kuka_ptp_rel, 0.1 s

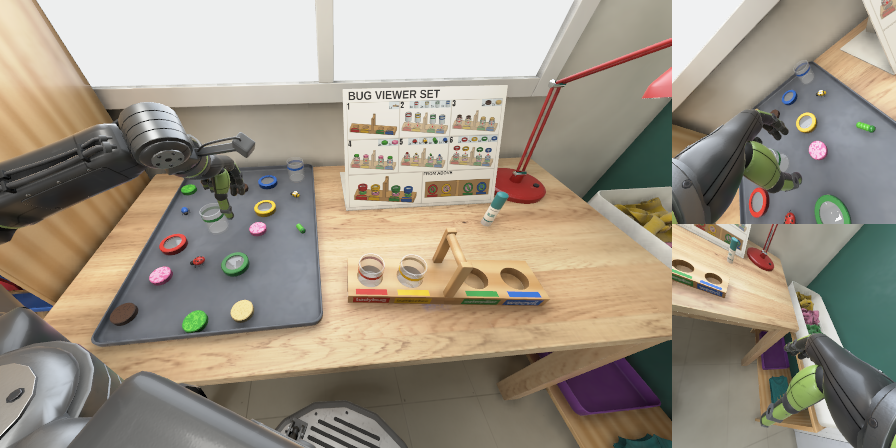R joints -36 58 99 132 94 -115 16, 194 -466 919, 0 0 -100, 99 -14 0, 96, tips 15 -12 123, 21 106 124, 4 106 125, -13 107 122, -28 104 102. L joints 82 85 -67 128 66 -87 66, 406 377 853, 1 -1 -100, -91 -42 0, 62, tips 15 -8 124, 24 -86 125, 6 -85 125, -10 -40 66, -22 -39 60. Torso joints 220. Base. Head 20 45. Camera 95 28 1192, 67 24 -70, 34 -94 0

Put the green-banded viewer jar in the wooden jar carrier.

R: PTP_REL {A1 -0.01, A2 0.02, A3 -0.05, A4 -0.01, A5 -0.03, A6 0.03, A7 0.01}
L: PTP_REL {A1 -1.00, A2 2.00, A3 -0.30, A4 -1.80, A5 -0.56, A6 1.89, A7 -1.11}
L: GRIP(62.3)
